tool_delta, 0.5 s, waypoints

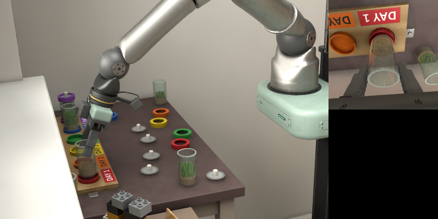R -225 556 1219, -38 92 -11, 28 0 -96, 47. Camera 659, -2 36 93, 100 5 0

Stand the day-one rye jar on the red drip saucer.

R505499512500500500497
